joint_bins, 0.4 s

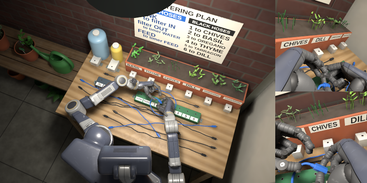R joints -17 26 -23 90 9 -54 65, 514 160 948, 6 76 -65, 100 -7 0, 2, tips 18 34 106, 19 56 108, 6 45 63, -10 42 56, -22 42 51. L joints 72 64 -87 87 120 -50 7, 515 184 998, -15 -86 -49, -99 15 4, 28, tips 15 -25 124, 24 -68 125, 7 -69 125, -10 -40 66, -21 -39 59. Torso joints 590. Base. Camera -24 -114 2372, 33 27 -91, 61 -79 -2

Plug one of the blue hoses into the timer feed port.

127 128 128 129 125 127 131 0 128 128 128 128 128 128 128 128 128 128 128 128 128 128 128 129 121 128 127 127 129 122 63 128 125 128 127 131 128 128 130 128 128 128 128 128 128 128 128 128 128 128
